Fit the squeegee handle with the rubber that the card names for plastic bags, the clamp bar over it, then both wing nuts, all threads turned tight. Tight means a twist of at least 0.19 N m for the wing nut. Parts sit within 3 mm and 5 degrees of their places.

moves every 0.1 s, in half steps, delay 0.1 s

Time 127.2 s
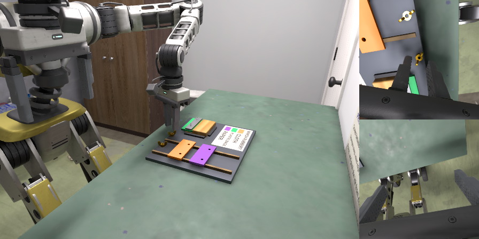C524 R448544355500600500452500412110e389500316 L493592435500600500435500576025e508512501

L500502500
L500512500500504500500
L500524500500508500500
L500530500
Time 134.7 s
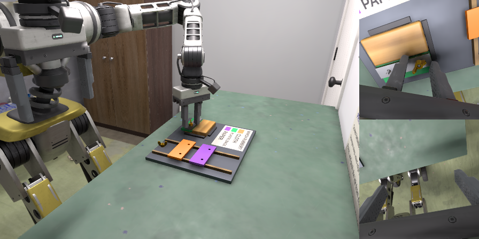C524 R448544355500600500452500412110e389500316 L508594443500600500423500436035e506511510

L502498500500382500500
L500500502500382500500e498500504
L500500500500382500500
L500500498500382500500
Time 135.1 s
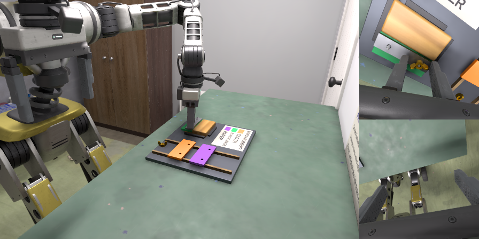C524 R448544355500600500452500412110e389500316 L508594443500600500498500400035e506511510

L500500500500382500500
L500500502500384500500e500498500
L500500500500384500500
L500500498500382500500
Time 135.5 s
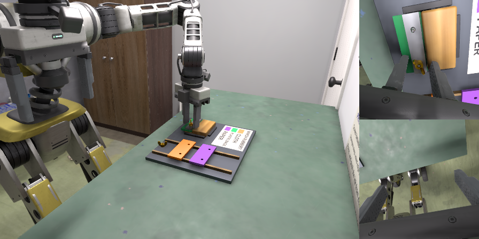C524 R448544355500600500452500412110e389500316 L508594443500600500574500433035e506511510

L500500500500382500500
L500500500500382500500e500500500
L498500500500384500500
L500500500500384500500
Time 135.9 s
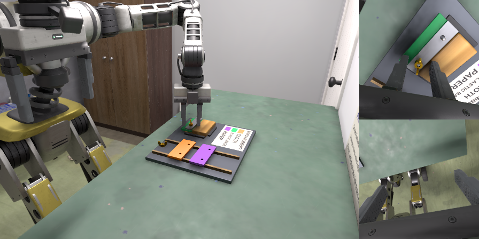C524 R448544355500600500452500412110e389500316 L508594443500600500599500512035e506512510

L500500500500382500500e500498500
L500500500500382500500
L500498500500382500500
L500500500500382500500
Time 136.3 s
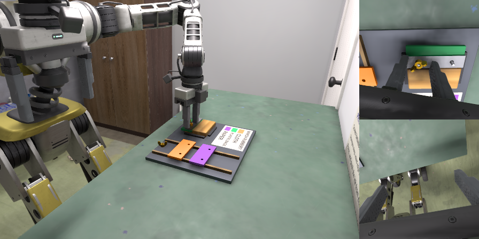C524 R448544355500600500452500412110e389500316 L508594443500600500556500583035e506512510

L500500500502384500500e502502496
L500500500500384500500
L500500500500382500500
L500500500500382500500e500500500
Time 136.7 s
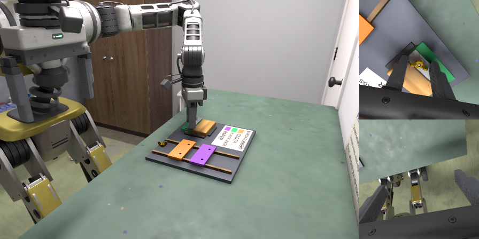C524 R448544355500600500452500412110e389500316 L508594443500600500474500597035e506513511

L500500500500390500500
L500500500500426500500
L500500500500462500500
L500500500500482500500
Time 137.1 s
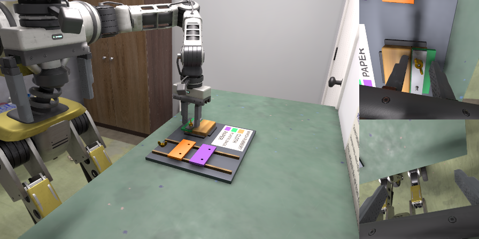C524 R448544355500600500452500413110e389500316 L508594443500600500415500552035e506513511

L500500500500488500500
L500500500500488500500
L500500500500488500500
L500500500500488500500
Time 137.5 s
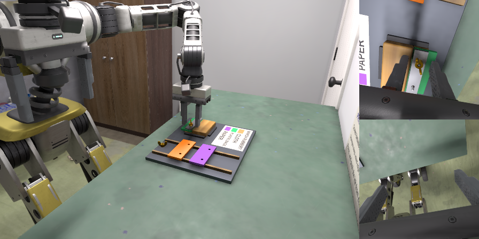C524 R448544355500600500452500412110e389500316 L508594443500600500410500544035e506514511

L500500500500486500500
L500500500500486500500
L500500500500488500500
L500500500500488500500
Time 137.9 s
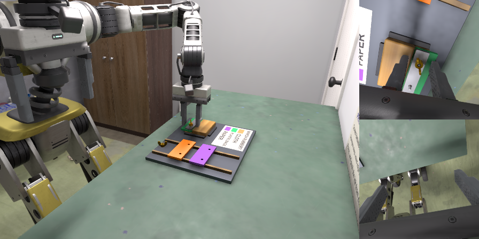C524 R448544355500600500452500412110e389500316 L508594443500600500406500535035e506514511

L500500500500486500500
L500500500500486500500
L500500500500488500500
L500500500500488500500
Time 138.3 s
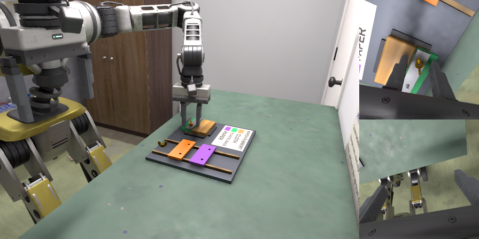C524 R448544355500600500452500412110e389500316 L508594443500600500403500526035e506514511

L495500492500490502500e501532506
Re500502500 L495500492500490502500e494580517
L502500504500488500465e486588522
L505500510500490498500
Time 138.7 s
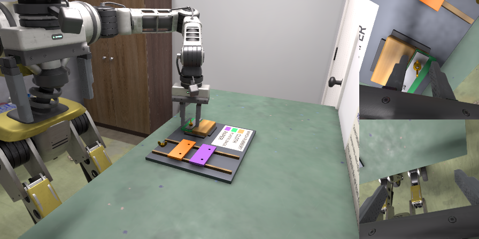C524 R448544355500600500452500412110e389500316 L507594442499600500401499517034e504526514

hold
L502500502
hold
hold
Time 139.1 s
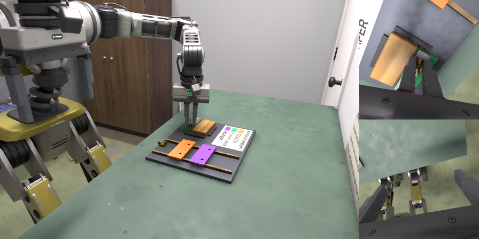C524 R448544355500600500452500412110e389500316 L508593443500600500401500514011e504528515

L502500502502550500500
L502500502502600500500
L502500502500622500500
L502500502500624498500
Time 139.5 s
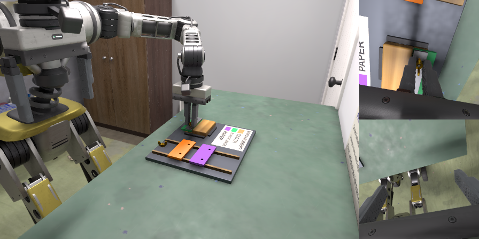C524 R448544355500600500452500412110e389500316 L508594443499600500424500565011e504527514

L500500502500624498500
L502500502500624500500
L502500500500626500500
L502502500500626498500e502490500
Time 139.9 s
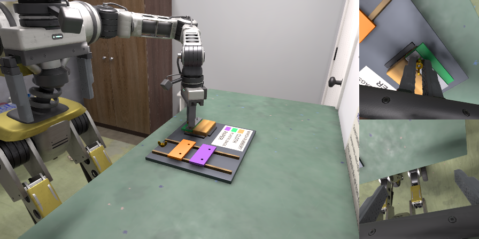C524 R448544355500600500452500412110e389500316 L508594443499600500492500600011e504527514

L502502500500624498500
L502500500500624500500
L502500498500624500500
L500500498500624500500e502492498
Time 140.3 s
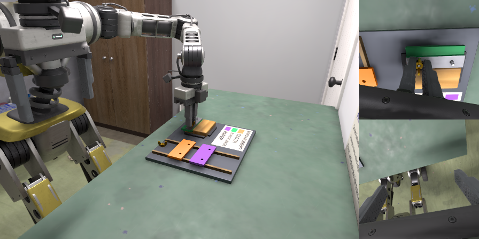C524 R448544355500600500452500412110e389500316 L508594444500600500573500568011e504526514

L500502498500624500500
L500502498500624500500
L500502500500622500500e502492496
L500502500500622500500
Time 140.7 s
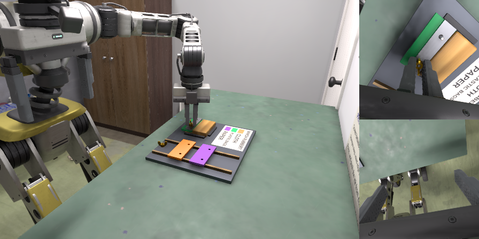C524 R448544355500600500452500412110e389500316 L508594443500600500599500485011e504525514

L500502500500624502500
L500502500500624502500
L500502500500624500500e502492496
L498502500500622500500
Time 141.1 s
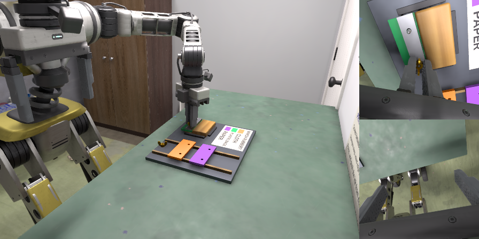C524 R448544355500600500452500412110e389500316 L508594443500600500550500413011e505523514

L498502500500622500500
L498502502500624500500
L500502502500624500500
L500502502500622500500e502490496
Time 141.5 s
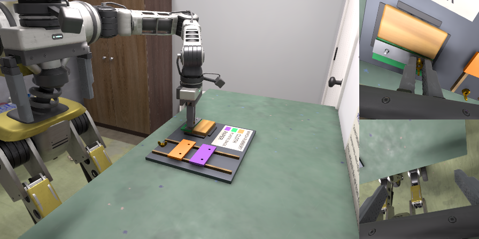C524 R448544355500600500452500412110e389500316 L508594443500600500453500412011e505522514

L500502500502622500500
L500502500502618500500
L500502500500592500500
L500502502500560500524
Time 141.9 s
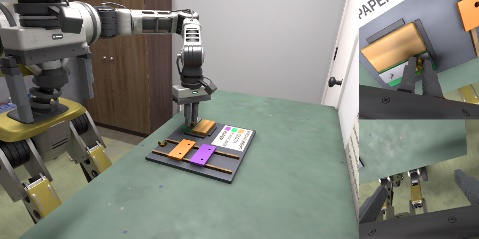C524 R448544355500600500452500412110e389500316 L508594443500600500406500467011e505521513

L500502502500528500500
L502500500500510500500
hold
L500498500500492500500
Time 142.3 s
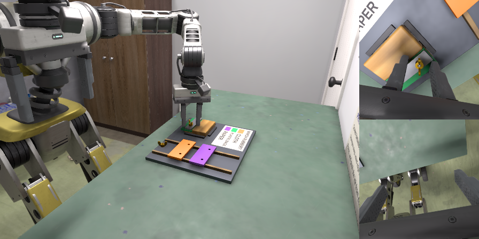C524 R448544355500600500452500412110e389500316 L508594443500600500401500486035e505521513

L500500500500450500500
L500500500500408500500
L500500500500388500500e500500500
L500500500500384500500
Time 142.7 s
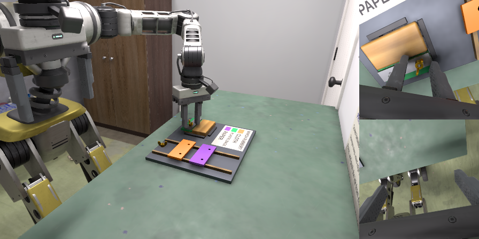C524 R448544355500600500452500412110e389500316 L508594443500600500417500445035e505522513

L500500500500382500500
L500502500500382500500
L500500500500382500500
L500500500500382500500e500502500
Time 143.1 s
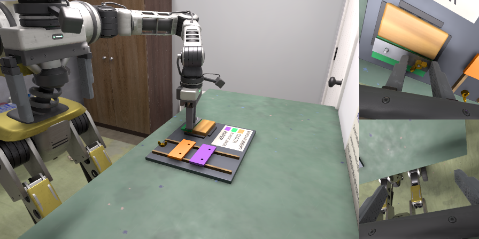C524 R448544355500600500452500412110e389500316 L508594443500600500487500401035e505522513

L500500500500384500500
L500500500500384500500
L500500500500382500500
L500500500500382500500e500500500
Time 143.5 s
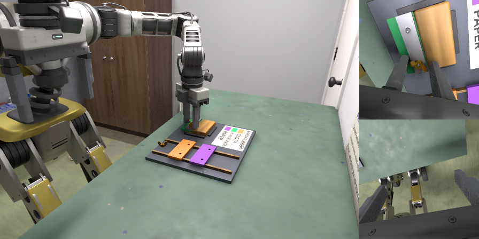C524 R448544355500600500452500412110e389500316 L508594443500600500566500425035e505523514

L500500500500382500500
L500500498500384500500
L500500500500384500500
L500500500500382498500
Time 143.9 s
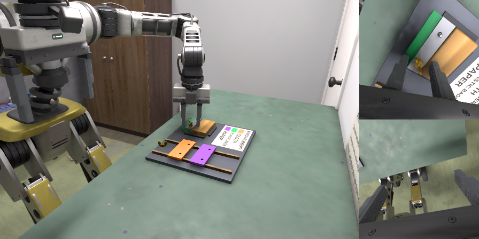C524 R448544355500600500452500412110e389500316 L508594443499600500600501501035e505524514

L500500500500382500500e500502498
L500500500500382500500
L500500500500382500500
L500500500500384500500
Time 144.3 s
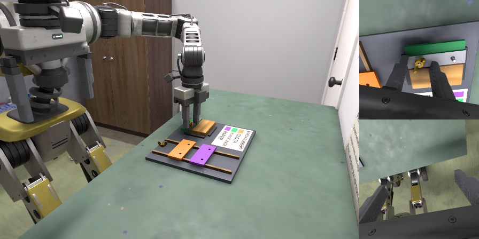C524 R448544355500600500452500412110e389500316 L508594443500600500564500577035e504525514

L500500500500384500500
L500500500500382500500e500500500
L500500500500382500500
L500500500500384500500
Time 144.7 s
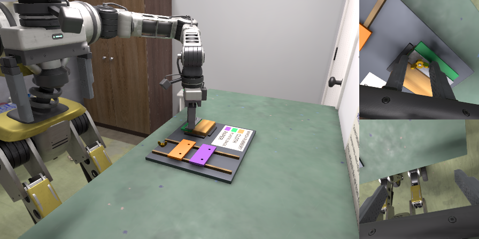C524 R448544355500600500452500412110e389500316 L508594443500600500484500599035e504527514

L500500500500384500500
L500500500500382500500
L500500500500382500500e500502500
L500502500500390500465
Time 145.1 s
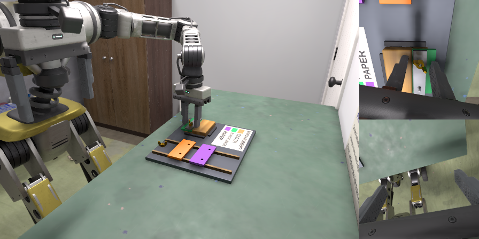C524 R448544355500600500452500412110e389500316 L508594443500600500415500553035e504528515

L500500500500430500500
hold
L500500500500496500500
hold
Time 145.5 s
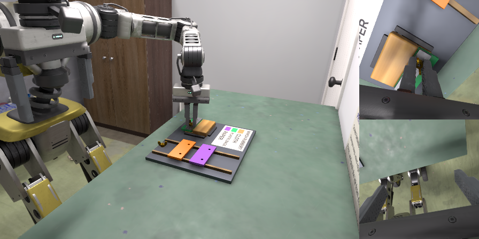C524 R448544355500600500452500412110e389500316 L508594443500600500401500514011e504529515

hold
L500500500500550500500
L500500500500600500500
L500500500500622500500
L500500500500622500500e502488500
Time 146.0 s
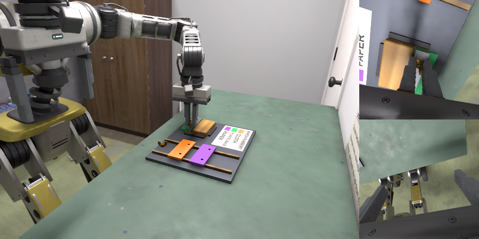C524 R448544355500600500452500412110e389500316 L508594443500600500412500547011e504529515

L500500500500622500500
L500500500502624500500
L500500500502624500500
L500500500500622500500
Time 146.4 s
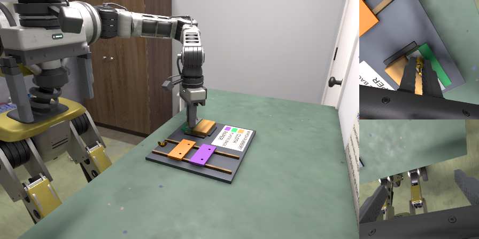C524 R448544355500600500452500412110e389500316 L508594443500600500493500600011e504527514

L500500500500622500500e502490498
L500500500500624500500
L500500500500624500500
L500500500500624500500
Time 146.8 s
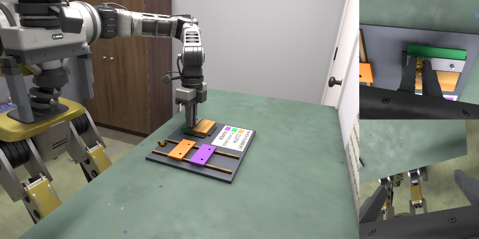C524 R448544355500600500452500412110e389500316 L508594443500600500565500576011e504525514

L500500500500622500500e502490498
L500500500500622500500
L500500500500624500500
L500500500500624500500
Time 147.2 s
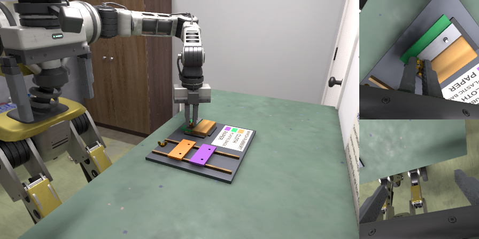C524 R448544355500600500452500412110e389500316 L508594443500600500600500496011e505524514

L500500500500624500500
L500500500500622500500e502490498
L500500500500622500500
L500500500500624500500
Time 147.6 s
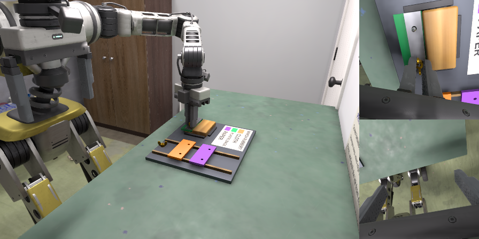C524 R448544355500600500452500412110e389500316 L508594443500600500559500419011e505523513

L500500500500624500500
L500500500500622500500
L500500500500622500500e502488498
L500500500500624500500
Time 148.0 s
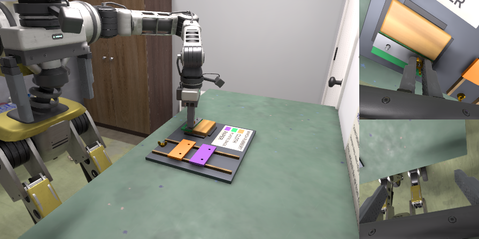C524 R448544355500600500452500412110e389500316 L508594443500600500464500407011e505522513

L500500500500624500500
L500500500500618500500
L500500500500590500500
L500500500500558500524
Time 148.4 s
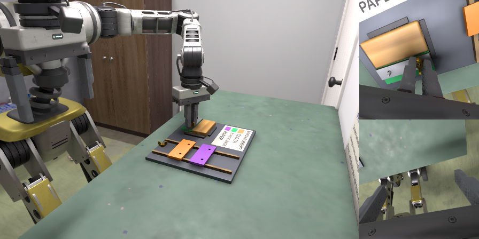C524 R448544355500600500452500412110e389500316 L508594443500600500409500459011e505521513

L500500500500530500500
hold
hold
L500500500500492500500
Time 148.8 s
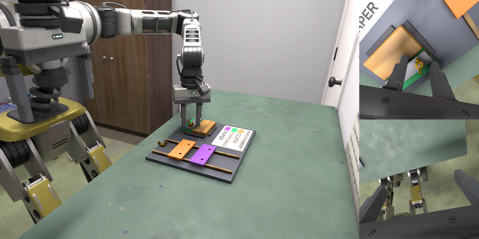C524 R448544355500600500452500412110e389500316 L508594443500600500401500486035e505521513

L500500500500450500500
L500500500500406500500e500498502
L500500500500384500500
L500500500500380500500
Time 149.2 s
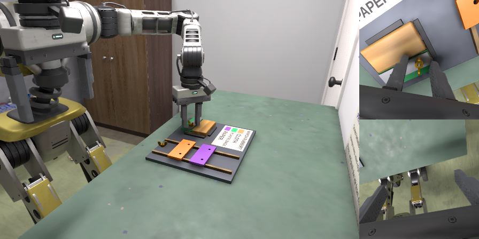C524 R448544355500600500452500412110e389500316 L508594443500600500412500453035e505521513

L500502500500378500500
L502500500500378500500
L500500500500378500500e500498502
L500500500500378500500
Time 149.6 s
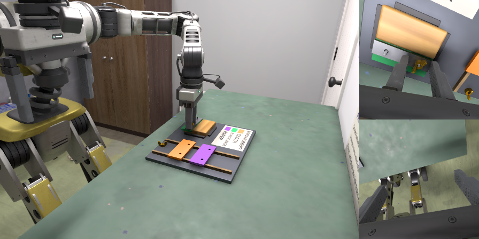C524 R448544355500600500452500412110e389500316 L508594443500600500480500402035e505523513

L500498500500378500500
L500500500500380500500
L500500500500380500500
L500500500500378500500
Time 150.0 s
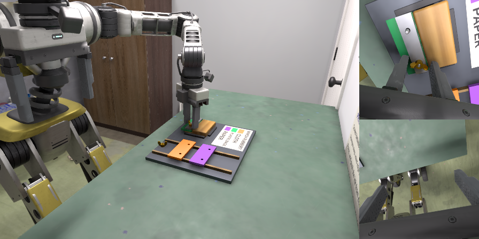C524 R448544355500600500452500412110e389500316 L508594443500600500571501430035e505524513

L500500500500378498500e500500500
L500500500500386498465
L500500500500428500500
hold
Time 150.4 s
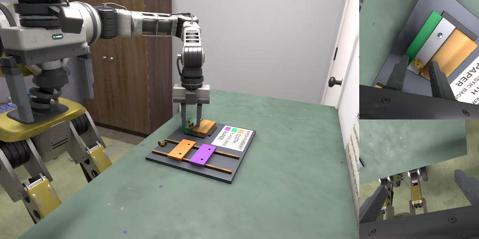C524 R448544355500600500452500412110e389500316 L508594443500600500600500498023e505524514

L500500500500496500500
L500500500500508500500
L500500500500544500500
L500500500500584500500
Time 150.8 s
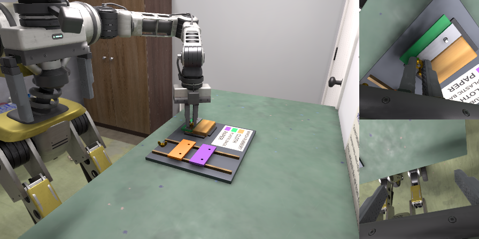C524 R448544355500600500452500412110e389500316 L508594443500600500600500508011e505524514

L500500500500604500500
L500500500500606500500e500494502
L500500500500606500500
L500500500500608500500
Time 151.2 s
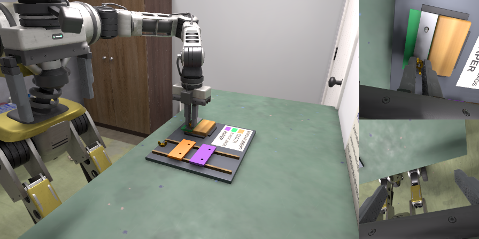C524 R448544355500600500452500412110e389500316 L508594443500600500583500444011e505524514

L500500500500608500500e502490496
L500500500500608500500
L500500500500608500500
L500500500500604500500
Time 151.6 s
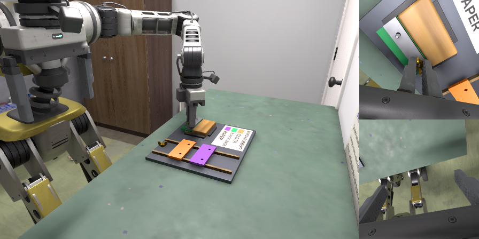C524 R448544355500600500452500412110e389500316 L508594443500600500519500402011e505522513

L502500500500582500500
L502500500500556500500
L502500500500530500500
hold
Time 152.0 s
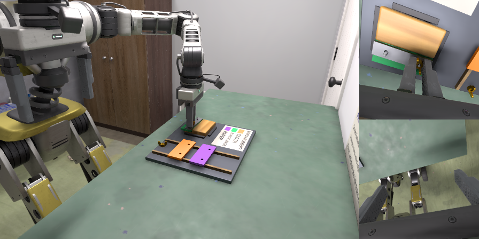C524 R448544355500600500452500412110e389500316 L508594443500600500461500408011e505522514

L502500500500504500500
hold
hold
L502500500500518500500
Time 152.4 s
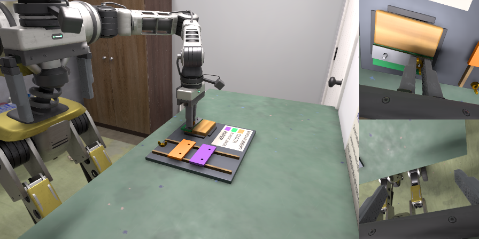C524 R448544355500600500452500412110e389500316 L508594443500600500457500410011e505522514

L502500500500532500500
L502500500500526500500
hold
hold
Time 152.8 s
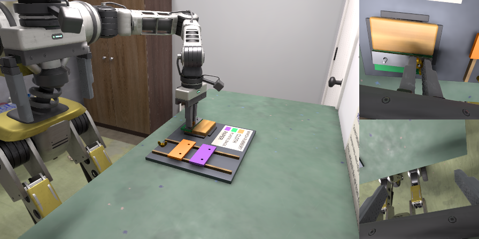C524 R448544355500600500452500412110e389500316 L508594443500600500444500417011e505522514

L502500500500516500500
L502500500500528500500
L502500500500522500500
hold
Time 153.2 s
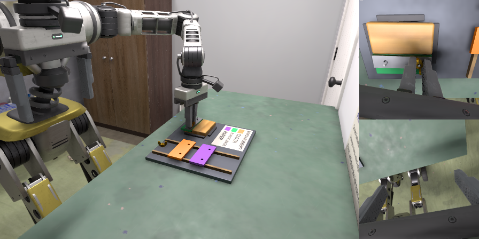C524 R448544355500600500452500412110e389500316 L508594443500600500435500424011e505522514

hold
L502500500500502500520
hold
hold
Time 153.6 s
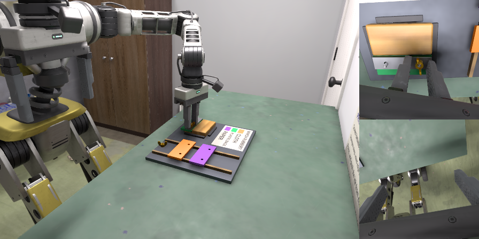C524 R448544355500600500452500412110e389500316 L508594443500600500434500425031e505522514

hold
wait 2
L498490500
L498478498
L497466494500496500500e502482498
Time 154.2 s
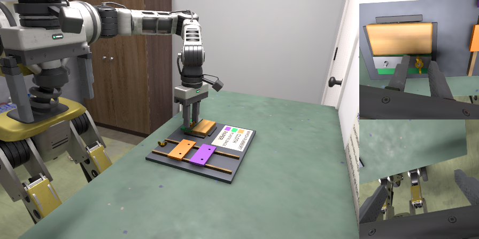C524 R448544355500600500452500412110e389500316 L508593443500600500433499425031e505522514

L488464485500486500500e507478489
L461478458500458500500
L436498428502430500491
L422514410502412500500
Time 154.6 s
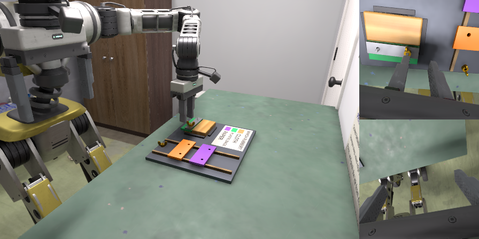C524 R448544355500600500452500412110e389500316 L503587437500600500450500413028e506519510

L418524404500408500500
L434524427498426500500
L459518456498454500500
L484508480498478500500
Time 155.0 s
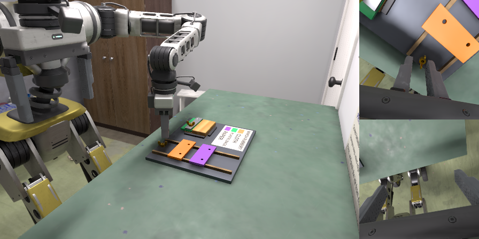C524 R448544355500600500452500412110e389500316 L488592420500600501505501400022e510523488

L495502492
hold
L500500502500500500500
hold
L500502500
L502510500
